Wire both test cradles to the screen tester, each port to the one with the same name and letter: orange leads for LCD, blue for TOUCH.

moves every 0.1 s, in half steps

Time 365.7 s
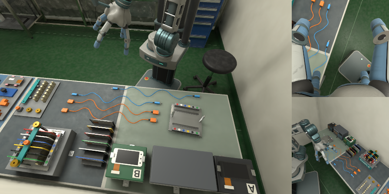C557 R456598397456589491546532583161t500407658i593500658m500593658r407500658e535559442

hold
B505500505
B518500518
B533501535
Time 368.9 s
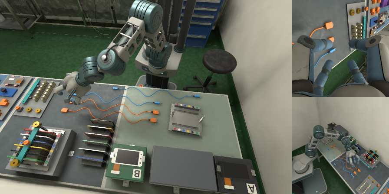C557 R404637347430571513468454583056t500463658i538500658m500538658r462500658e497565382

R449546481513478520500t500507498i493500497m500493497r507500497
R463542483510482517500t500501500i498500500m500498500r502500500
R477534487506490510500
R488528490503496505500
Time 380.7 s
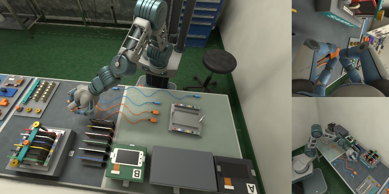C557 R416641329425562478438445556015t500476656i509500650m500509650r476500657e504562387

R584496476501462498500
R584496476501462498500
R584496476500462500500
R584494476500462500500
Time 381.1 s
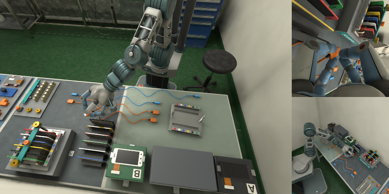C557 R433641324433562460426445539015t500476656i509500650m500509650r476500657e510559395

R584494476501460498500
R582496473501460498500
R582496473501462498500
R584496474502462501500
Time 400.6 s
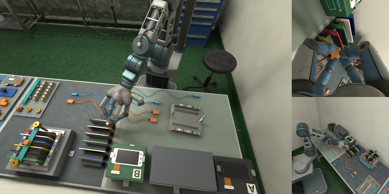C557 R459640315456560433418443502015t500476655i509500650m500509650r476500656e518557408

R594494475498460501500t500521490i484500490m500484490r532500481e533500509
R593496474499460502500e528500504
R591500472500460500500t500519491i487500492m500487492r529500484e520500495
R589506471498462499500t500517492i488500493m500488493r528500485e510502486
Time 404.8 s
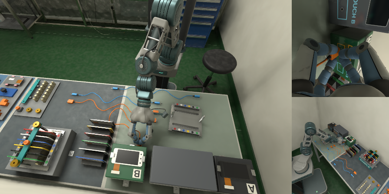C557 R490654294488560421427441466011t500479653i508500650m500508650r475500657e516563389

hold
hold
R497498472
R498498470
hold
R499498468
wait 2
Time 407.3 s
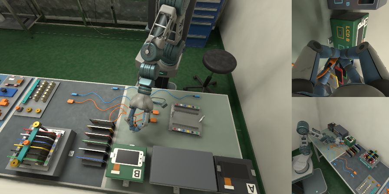C557 R483645307474558423422440481000t500489650i508500650m500508650r470500660e525558403

R397492533501540498500
R394498530501540496500t500521486i466500468m500466468r559500450
R392498530501540498500t500518489i470500474m500469474r555500457
R392500530501540498500t500513493i475500481m500475481r550500465
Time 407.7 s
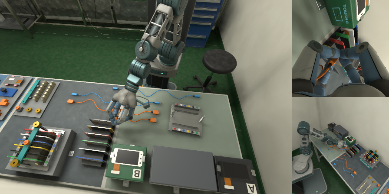C557 R460644314454559434419442504000t500489649i508500650m500508650r470500660e522559401

R394500528502540499500t500516490i471500476m500471476r554500459
R394500528502540499500
R394500528500538500500t500517489
R394502530498538499500t500520487i467500470m500467470r558500453
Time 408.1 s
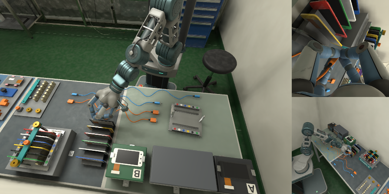C557 R436644320438561450422443527000t500489650i508500651m500508651r470500660e515561395

R394504528501540498500t500523484i463500464m500464464r561500446
R394508528501540498500t500520487i467500470m500467470r558500453
R394514528500540500500t500522484i464500464m500464464r560500446e449530454
R397524527498538499500e443540451
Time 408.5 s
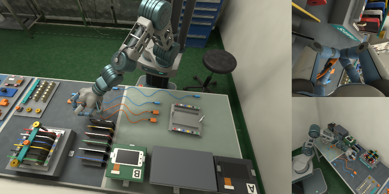C557 R413646327427562470432444548000t500489650i508500650m500508650r470500660e504565386

R406534525498536499500
R422540519500530500500
R444542515500524500500
R471536508500514500500
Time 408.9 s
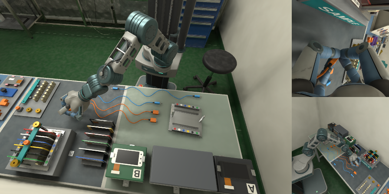C557 R396654332423562487445445563000t500490649i508500650m500508650r470500660e492574376

R489528503500506500500
R496516501t500518488i468500471m500468471r557500454
Rt500514492i473500479m500473479r552500463
Rt500513493i475500480m500475480r550500465
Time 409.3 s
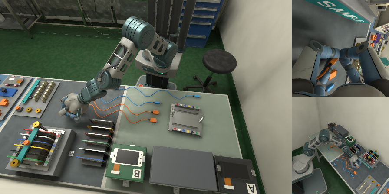C557 R394658332423562489447445564000t500489650i508500651m500508651r470500660e489576374

hold
hold
hold
Rt500509496i481500487m500481487r544500473
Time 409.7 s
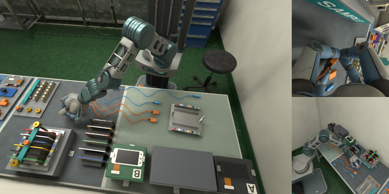C557 R394658332423562489447445564000t500489650i509500651m500508651r470500660e490576374

Rt500505499i487500492m500487492r538500480
Rr538500479
R500504500t500506497i486500491
R500508500
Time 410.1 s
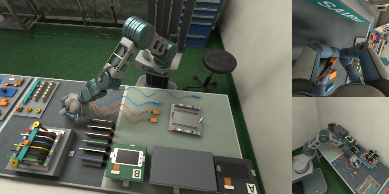C557 R394658332423562489446445564003t500487652i509500652m500509651r469500660e489576374

R500510500
R500508500
R500508500
R500500500t500511494i482500487m500482487r542500475
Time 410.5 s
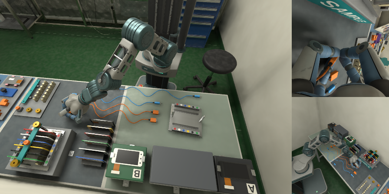C557 R394660332422562489447445564003t500487652i509500652m500509651r470500660e489577374

Rt500513492i478500484m500478484r545500472
hold
hold
hold
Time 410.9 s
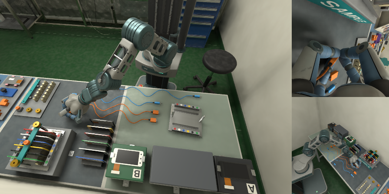C557 R394660332423562489446445564002t500488651i509500651m500509651r470500660e489577374

hold
Rt500510495i481500487m500482487r543500475
Rt500505498i488500493m500489493r531500485
R500498500t500502499i495500497m500496497r513500495
R500496500t500499500i501500500m500501500r499500500
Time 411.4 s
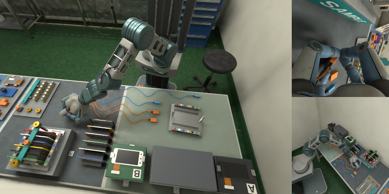C557 R394659332423562489446445564004t500487651i510500652m500510652r468500660e489577374

R500494500t500498500i503500500m500502500r497500500
R500492500t500496500i504500500m500504500r496500499
R503490505t500483504i517500503m500517503r493500498
R505488512t500476505i519500504m500519504r496500497
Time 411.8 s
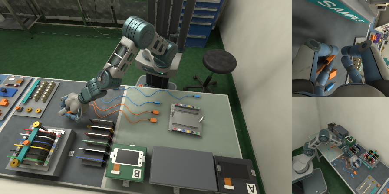C557 R395658333423562489446445564024t500477654i519500654m500519654r462500660e490576375

R512482522t500482504i518500504m500518504r499500497
R518474532t500493503i511500503m500511503r502500499
R518468538i506500502m500507502r503500500
R518468538t500501501i504500501r502500500
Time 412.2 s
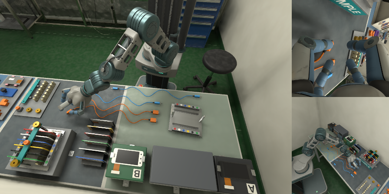C557 R398652340422562489446445564050t500465658i534500657m500534657r463500658e494571380

R514476531
R510484522
R506492510r501500500
hold
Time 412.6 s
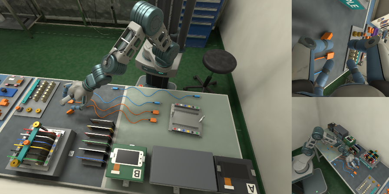C557 R400649343423562489446445564051t500465658i535500657m500535657r464500658e498568384

hold
hold
R500498485500494500500t500505500i495500500m500495500r506500500
R500496469500488500500
R500496456500484500500t500505500i495500500m500495500r506500500
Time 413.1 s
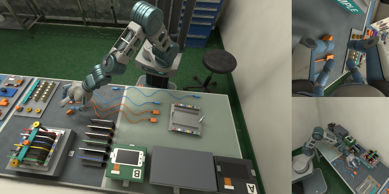C557 R400648340423562486444445562045t500468658i532500657m500532657r468500658e497568384

R500498448501480498500t500504500i495500500m500495500r504500500
R500500448501478498500t500508497i489500496m500489496r512500495
R499504452501478498500t500502500i497500500m500498500r502500500
R501522467501478498500t500508497i489500495m500488495r513500495
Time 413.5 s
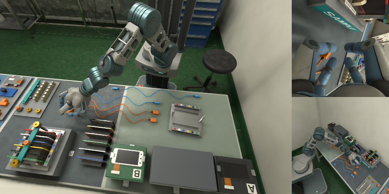C557 R400649329427563475435445552030t500475656i524500656m500524656r477500656e495568383

R501540484501478498500t500498502i503500502m500503502r496500502
R499540496500484500500t500498501
R499532498500492500500
R501520498
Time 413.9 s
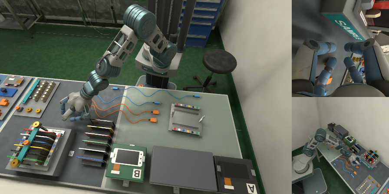C557 R400656326430564467429445544034t500473657i526500657m500526657r474500657e490570382

R500512500t500499500
R498504506m500501500
R495502511
R491500516
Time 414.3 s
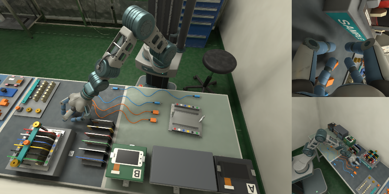C557 R400658327431564467429445544036t500473657i527500658m500527658r473500657e490570382

R490500520
R490500522
R490500522
R490500520
